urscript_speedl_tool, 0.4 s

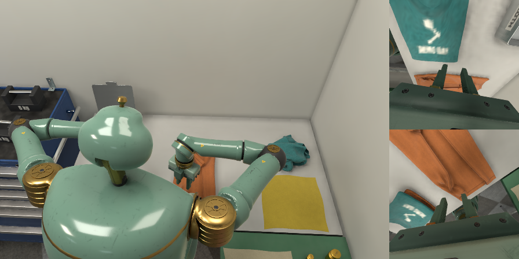R -52 996 633, -6 99 -9, 85 0 -53, 35. L -267 983 730, 26 96 8, 13 -12 99, 32. Base. Camera 1131, -1 74 68, 100 1 0

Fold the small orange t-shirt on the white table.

speedl(in_tool([0.004, 0.094, 0.015, 0.17, -0.19, 0.63]), a=5) # right
rq_move(175) # right
speedl(in_tool([-0.102, -0.077, 0.039, 0.11, -0.12, 0.12]), a=5) # left
rq_move(180) # left
set_base([0.000, 0.000, 0.000])
